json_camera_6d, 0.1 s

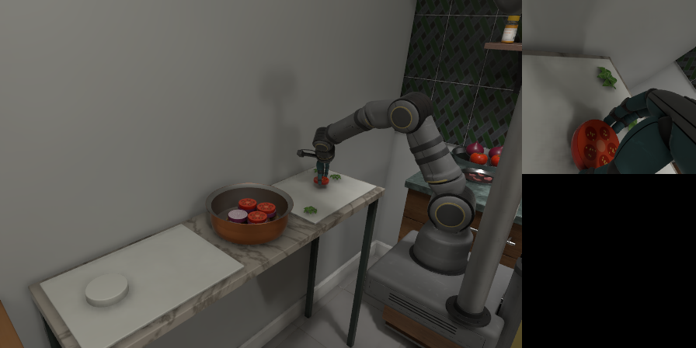R 224 17 1345, -2 91 41, 35 -38 86, 53, tips 12 7 104, 17 72 105, 4 73 105. Base. Camera 586, 2 -92 -40
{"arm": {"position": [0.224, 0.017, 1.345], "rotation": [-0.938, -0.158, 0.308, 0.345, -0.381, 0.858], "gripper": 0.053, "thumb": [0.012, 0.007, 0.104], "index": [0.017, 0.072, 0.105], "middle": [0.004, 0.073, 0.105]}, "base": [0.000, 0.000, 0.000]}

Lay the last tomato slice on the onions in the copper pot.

{"arm": {"position": [0.185, 0.008, 1.300], "rotation": [-0.972, -0.113, 0.208, 0.236, -0.394, 0.889], "gripper": 0.038, "thumb": [0.012, 0.010, 0.104], "index": [0.018, 0.071, 0.105], "middle": [0.004, 0.072, 0.105]}, "base": [0.000, 0.000, 0.000]}
